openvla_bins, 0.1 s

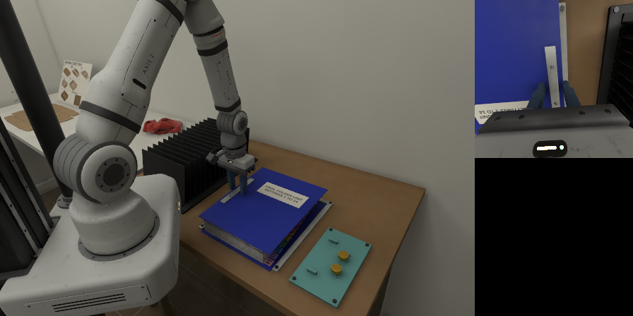R 2 94 941, 7 87 48, -76 -26 59, 35. Base. Camera 609, -8 -87 -49

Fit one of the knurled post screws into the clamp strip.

127 120 124 128 128 128 81 128 128 128
